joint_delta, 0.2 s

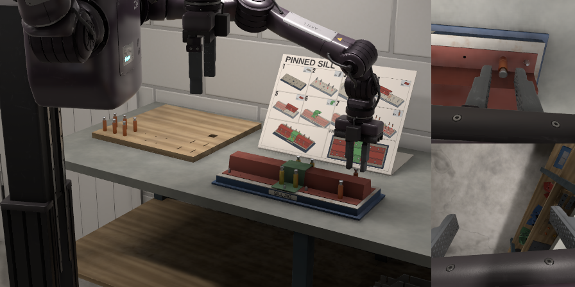R joints 2 137 27 126 -75 52 145, 351 -273 434, 0 0 -100, 0 100 0, 110. L joints 87 18 -119 41 -67 20 5, 636 248 87, 0 0 -100, 92 -40 0, 27. Torso joints 842. Base. Camera 593 -1474 746, -17 93 -33, 98 18 -1

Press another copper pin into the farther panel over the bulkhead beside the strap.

R501500501501499501501500 L524539518566486476514500 B500500500
